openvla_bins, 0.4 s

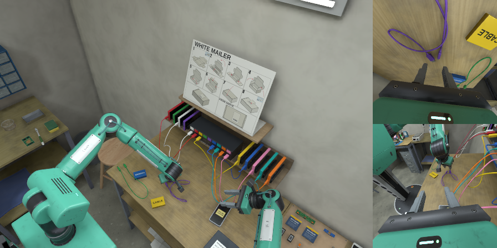R 169 322 1118, -80 11 59, 40 -64 66, 51. L -106 300 1421, -21 35 91, -89 32 -32, 40. Base. Camera 1256, -1 -72 -69

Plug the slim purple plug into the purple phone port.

128 128 128 128 128 128 118 125 153 143 128 127 124 41 128 128 128
